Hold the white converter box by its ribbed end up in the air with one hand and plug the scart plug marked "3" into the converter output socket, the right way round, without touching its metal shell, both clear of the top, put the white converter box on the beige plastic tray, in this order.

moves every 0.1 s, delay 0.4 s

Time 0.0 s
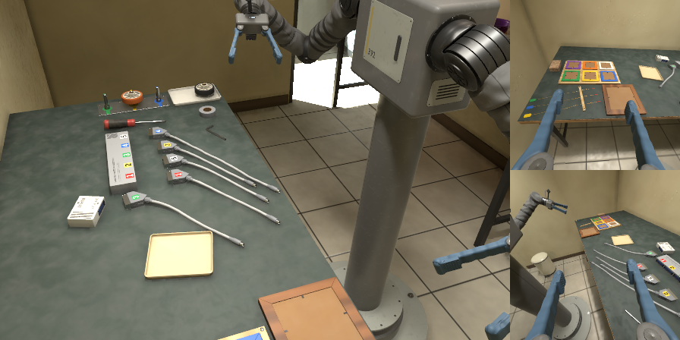C536 R501630559509542410401495488124e550656651 L580645362415547478480509598124e675654438

hold
L499500500
L497501501500501501500
L492502502501501502500
L486504504502502504500
L480505507503504506500e491507499
L473506509504505508500e488509499
L467507511505506510500e485511498
L460507514506506512500e481514498
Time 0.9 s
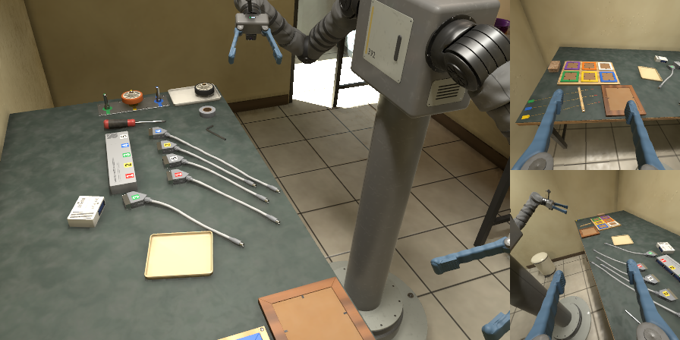C536 R501630559509542410401495488124e550656651 L579646362414546479481508598124e674655438

L453507517507507514500e477516498
L447506520508508515500e473518498
L442505522509509517500e469519497
L437502525510509518500e465519497
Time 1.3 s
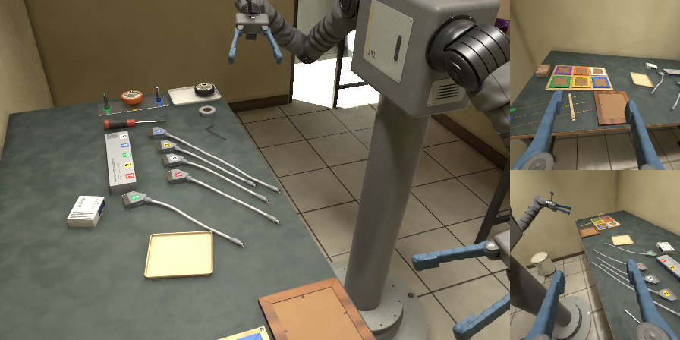C536 R501630559509542410401495488124e550656651 L570648365409539486486502599124e671658438

L433499529511509519500e462519498
L428497532512509519500e459519497
L424494535513509519500e455518497
L421492539514508519500e452516497
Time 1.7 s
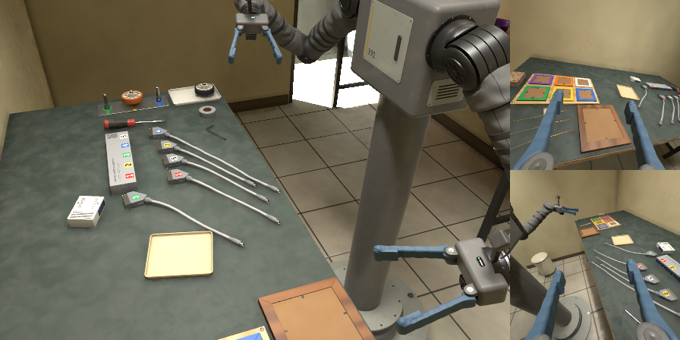C536 R501630559509543410401495488124e550656651 L552650372403522499496491599124e662663437

L418489543516508518500e449515498
L416487547516508517500e446512498
L415485551517509515500e443509497
L414485556517509513500e441506497
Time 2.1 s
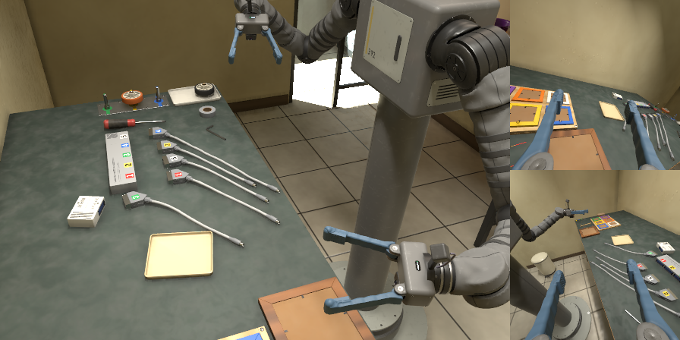C536 R501630559509543410401495488124e550656651 L527649383401500511511477597124e649670436

L414484561517509510500e440502497
L414485566516509507500e439499497
L415487572515509504500e438495497
L418490577513509501500e439490497
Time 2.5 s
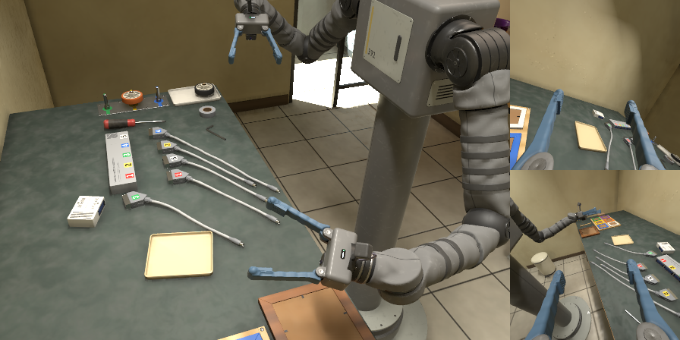C536 R501630559509543410401495488124e550656651 L499644398404478519526463589124e631674434

L421493581511509498500e440486497
L426497584508508494500e441482497
L431502586505508491500e442479497
L437508587501508489500e444475497
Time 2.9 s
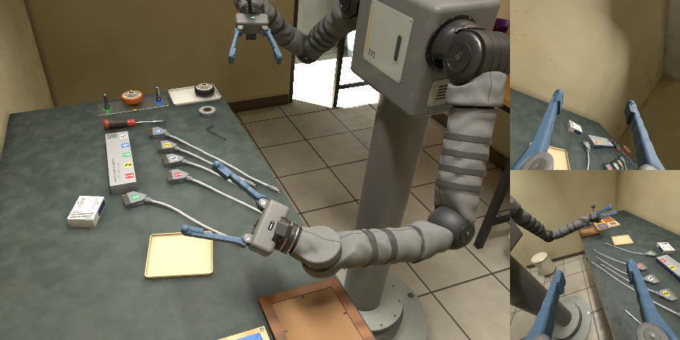C536 R501630559509543410401495488124e549656651 L470639421409465524539450577124e610674434

L444515585498507487500e446471496
L450521580494506486500e449468496
L457527573491505485500e452466496
L463532564488503484500e454463496
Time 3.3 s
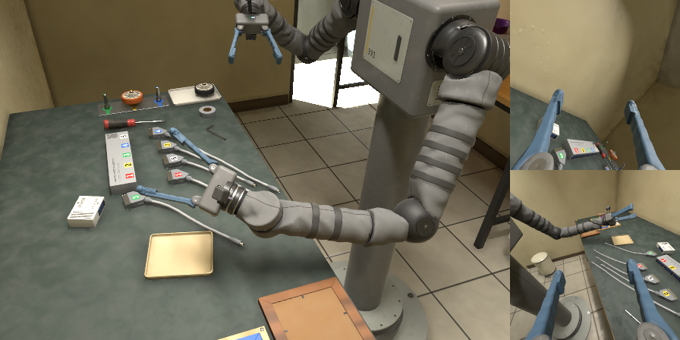C536 R501630559509543410401495488124e549656651 L445638449410468529543441568124e589669434

L469536553486502484500
L474538542483500484500
L477540529481499485500e463459496
L480539516480498486500e466459497
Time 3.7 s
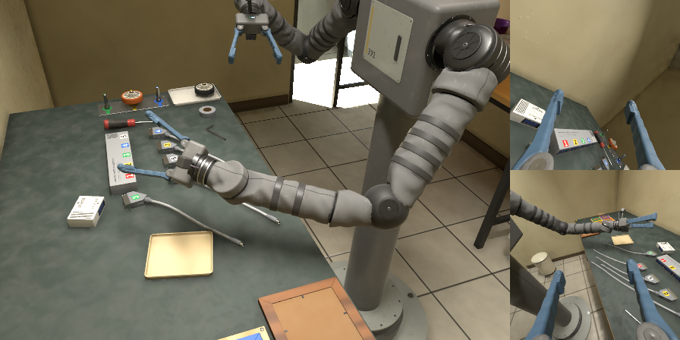C536 R501630559509543410401495488124e550656651 L428645476409483537539439569124e571660434

L483538504479497487500
L485533494478496488500
L486529485478495490500
L487524478479494491500
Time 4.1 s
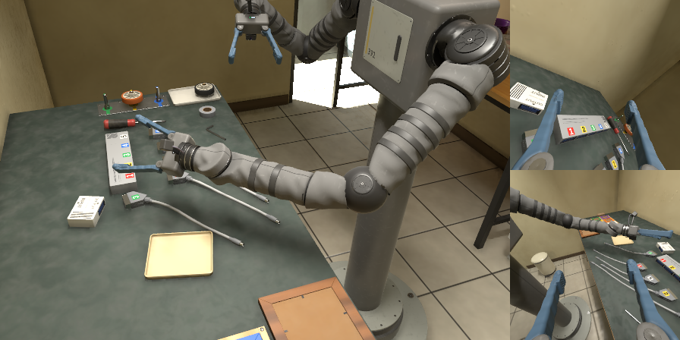C536 R501630559509543410401495488124e550656651 L419658489408506538529447580124e558648434

L489520472480493492500
L490515469482493493500
L491510468483494494500
L492507468485494495500
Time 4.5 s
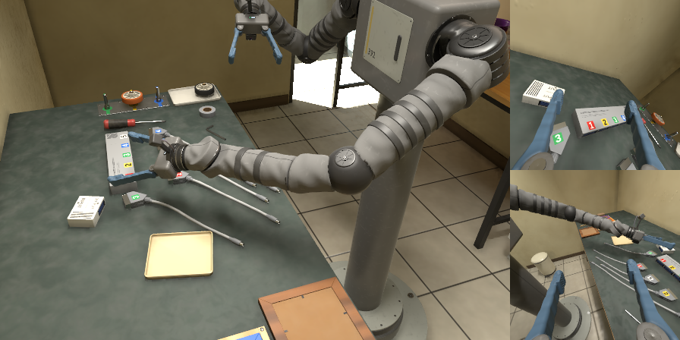C536 R501630559509543410401495488124e550656651 L414669487408526529519466592124e549636434

L494503470487494496500
L495501473489495497500
L496500477491496497500
L497499483493497498500
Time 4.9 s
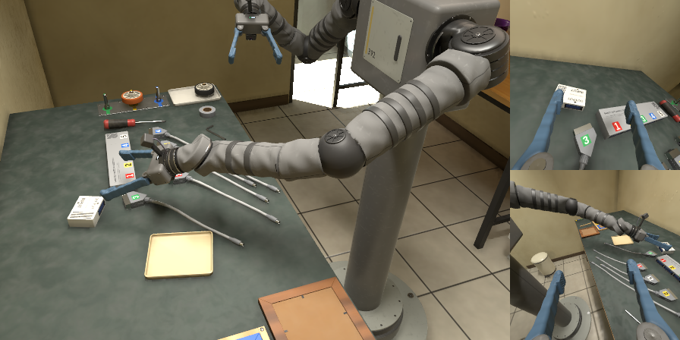C536 R501630559509543410401495488124e550656651 L410674477408537516510485598124e543626434

L498499488495498499500
L499500494
hold
hold
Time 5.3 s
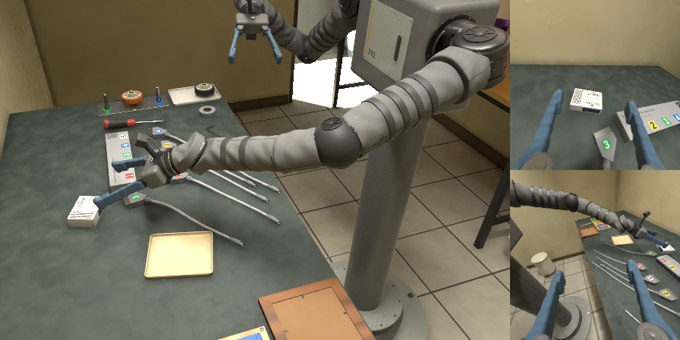C536 R501630559509542410401495488124e550656651 L409675468409541505505497600124e541620434

hold
L498508500500500500486
L496516500
L493525500
L491529500
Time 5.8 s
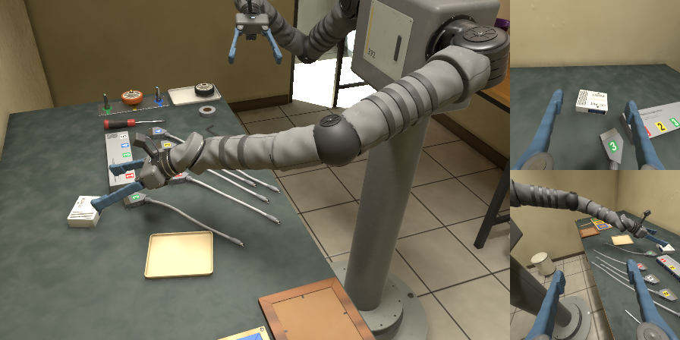C536 R501630559509542410401495488124e550656651 L408674466409542503503500600124e540619434

L488531500500499500500
L486531500
L486526500
L487520500500500500494
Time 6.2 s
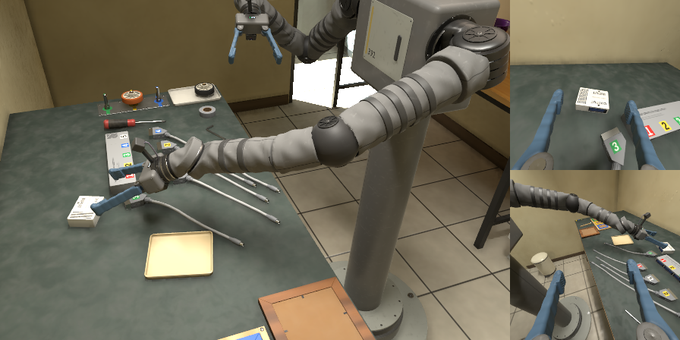C536 R501630559509542410401495488124e550656651 L407679466409542503503500600124e540622437

L490514500
L492508500
L495504500
hold
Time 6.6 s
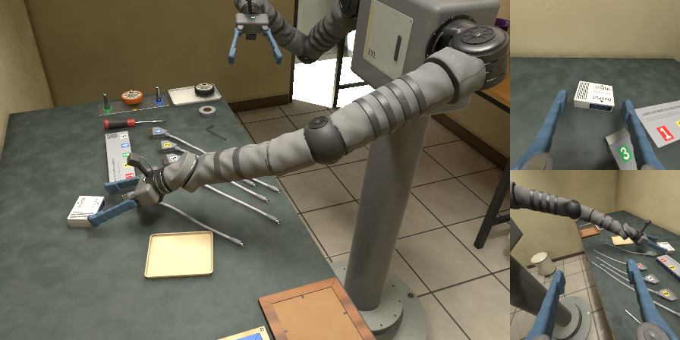C536 R501630559509543410401495488124e550656651 L403689466409542503503500600110e537628450

hold
hold
hold
L500500500500499500460
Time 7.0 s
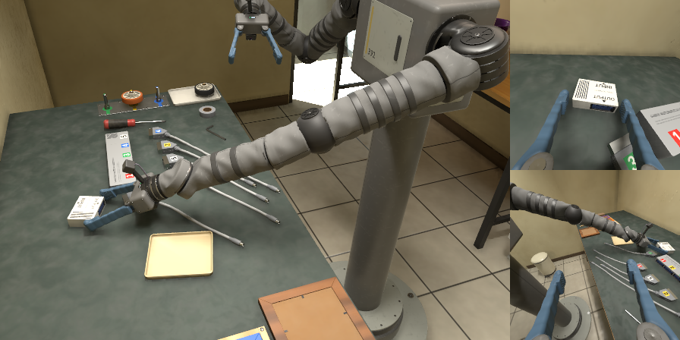C536 R501630559509543410401495488124e550656651 L400692466409542503504500600104e535630464

L499500500500499500460
L499500500500500500460
hold
L500500501500500500460
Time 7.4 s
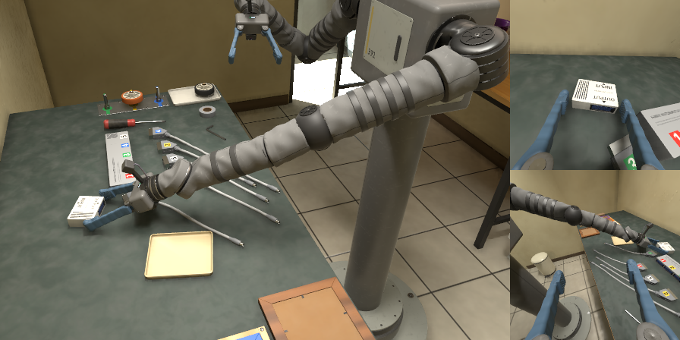C536 R501630559509542410401495488124e550656651 L399692466409542503503500600104e535630466

L500500500500500500490
L500500500500500500490
L500500500500500500490
hold
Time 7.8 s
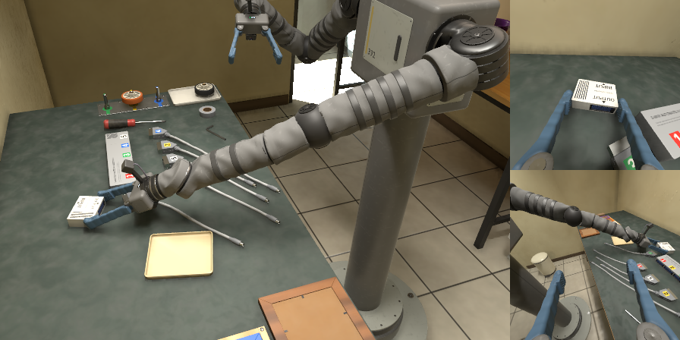C536 R501630559509542410401495488124e550656651 L399692466409542503503500600089e534631468

L500500500
hold
hold
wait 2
L502497498
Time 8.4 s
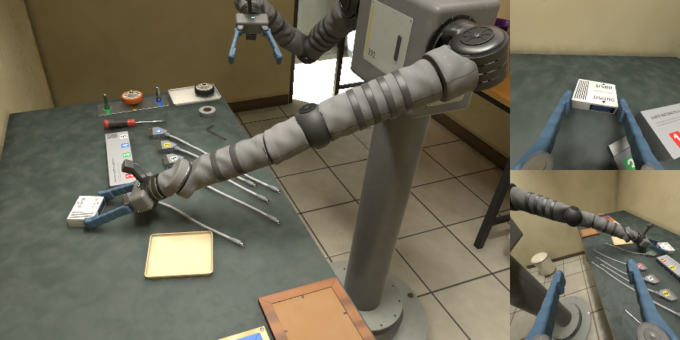C536 R501630559509542410401495488124e550656651 L399692466409542503503500600089e534631468

L504491496500499500500
L508485492500494500500e508495445
L511481489500490500500e510498454
L516480482500484500500
L520480472500480500500
L526481464500478501500
L530483458500477501500
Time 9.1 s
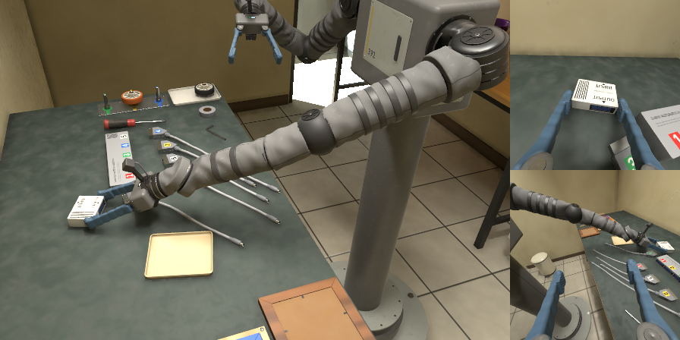C536 R501630559509542410401495488124e550656651 L400691464409542500500500600089e535629457

L534486453500476501500
L537489450500476500500
L538493448500476500500
L539496447499477500500
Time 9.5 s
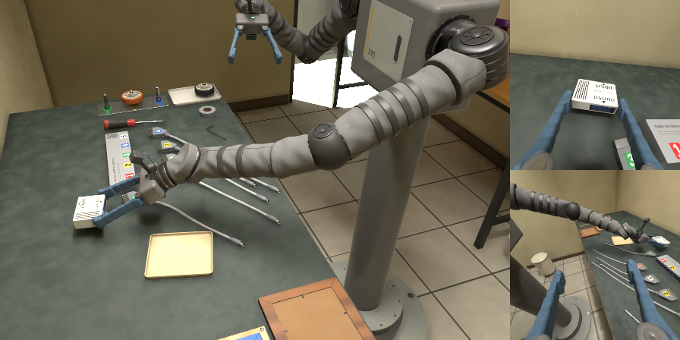C536 R501630559509542410401495488124e550656651 L407684457411543482480500598089e540630445

L539499447499477500500
L540501447499477500500
L540504447500477500500e513510490
L540507448500477500500
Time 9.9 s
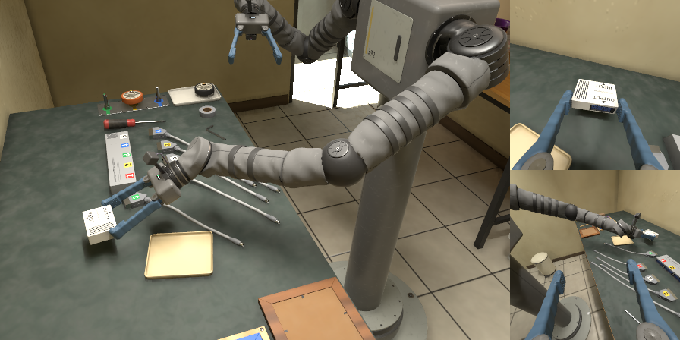C536 R501630559509542410401495488124e550656651 L419680441419543459454500589089e546634436

L538510450500477500500
L537513453499476500500
L534517457499476500500
L531519463499476500500
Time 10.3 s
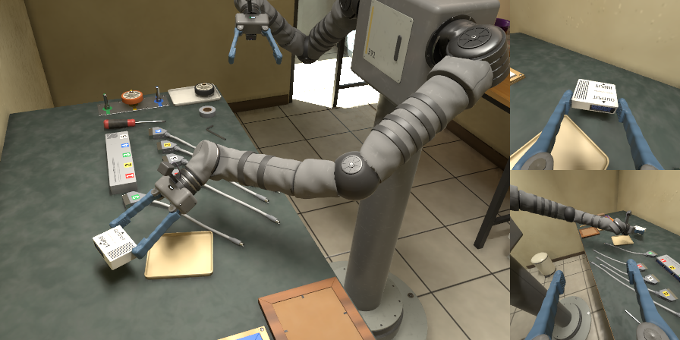C536 R501630559509542410401495488124e550656651 L432679423433543439433500574089e552638431

L525520471500480500500
L519520479500484500500
L514519486
L509516492
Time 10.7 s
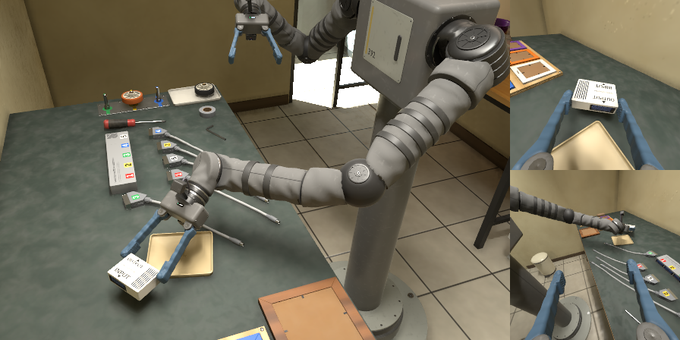C536 R501630559509542410401495488124e550656651 L444683407451542424416500554089e555641430

L505511495
L502507497
L501503499
hold
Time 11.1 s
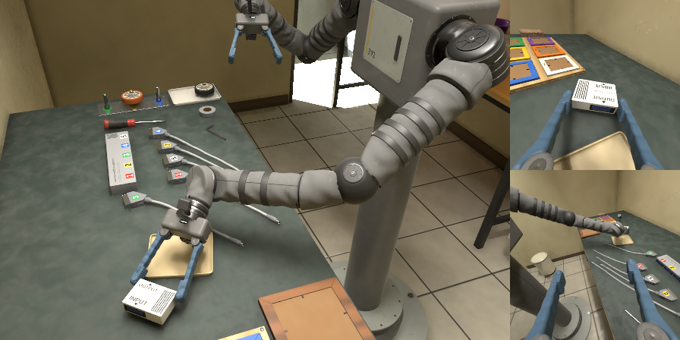C536 R501630559509542410401495488124e550656651 L452689398467542416407500536089e553644436

hold
hold
L500500500500500500515
hold
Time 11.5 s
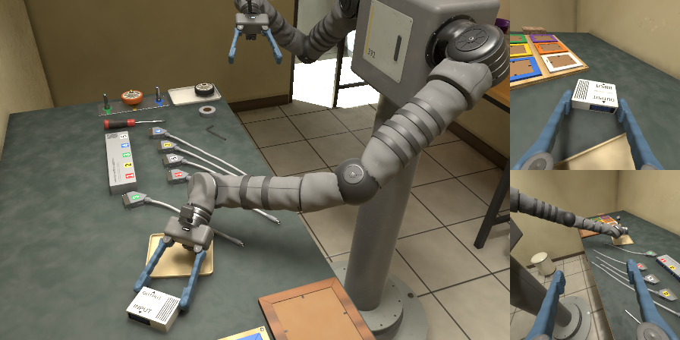C536 R501630559509542410401495488124e550656651 L453692397468542415406500535089e553645436

hold
hold
L500499500
L501494501498500501500
R499501499 L501488501496501501500
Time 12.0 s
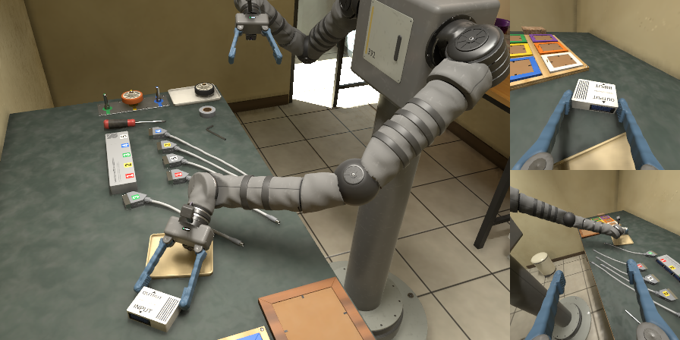C536 R501630559509542410401495488124e550656651 L453692397468542415407500535094e554645436

R492503491501503500500 L501484501494507501500
R483507481501505499500 L501482500494514501500
R472512470502509498500 L502483499494519501500
R464515462503511498460e476508477 L503484499495522501500e534490452
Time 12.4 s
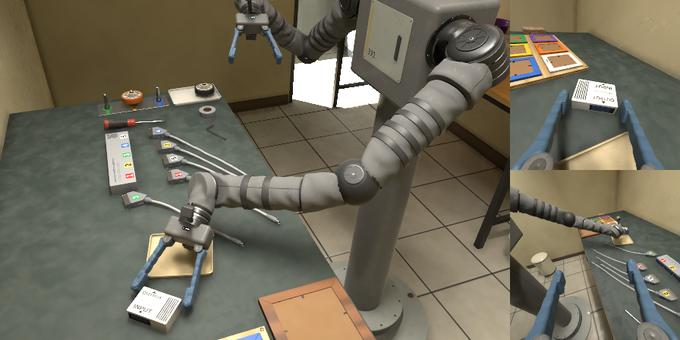C536 R501630559509542410401495488124e550656651 L453692397468542415407500536104e554645436

R459518458503513498460 L503485499496523501500
R457518455503514498460 L504486499497523500500
R457520455504515498500 L504488498497523500500
R458520456504516498460e475509465 L505489498498523500500
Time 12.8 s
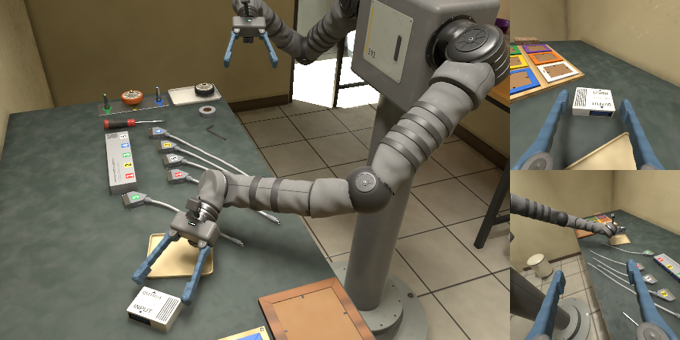C536 R496632554505543410400497493124e546657648 L454686397457536417412501547104e560645428

R458521456504516498460e477510462 L505490496498523500500
R458521456504517498500e479511459 L506490495499523500488
R458522456504517498500e480509458 L506492495499524499500
R458523457504518498500e481508457 L507493494500524499500
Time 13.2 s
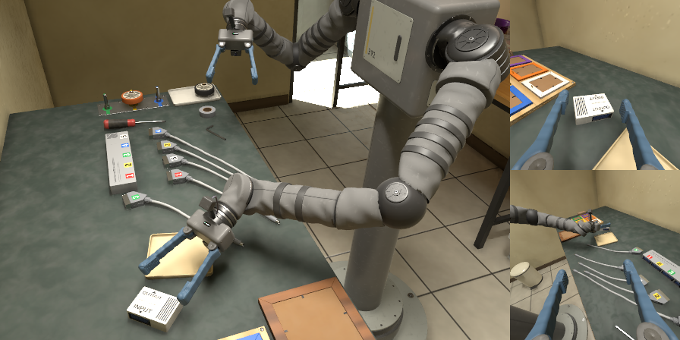C536 R482638539494547412400500507100e537659639 L455681397437532430427503568104e571640412

R459523457504518498500e483507455 L508494494501524498500
R459525458504519497500e481502459 L508495494501524497500
R459525458505520497500e477493466 L508496493501523496500
R460527459505520497500e473485473 L508497493501523495500
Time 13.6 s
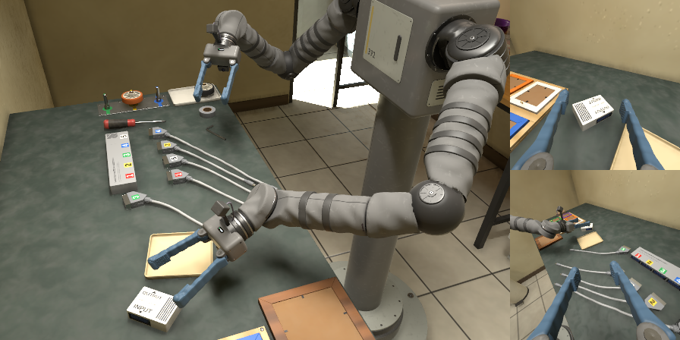C536 R468645524479551417403502525060e529662626 L457678396420531448447505584104e582632401

R462527461505520497500e467476480 L508498492502522494500
R465526463505519497500e457459492 L508498492502521493500
R468525467505519498500e446438500 L508499493502520493500
R471525471504519498500e442421499 L508500493501519493500
